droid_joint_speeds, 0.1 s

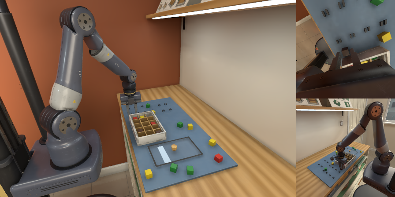R joints -36 30 105 0 45 -48, 364 217 43, 0 0 -100, 99 -11 1, 31. Torso joints 498. Base. Camera 250 -600 509, 23 88 -42, 96 -27 -5

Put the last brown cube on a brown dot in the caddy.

[0.01, 0.04, -0.01, 0.00, -0.03, -0.01, 0.72, 0.000, 0.000, 0.000, 0.00]
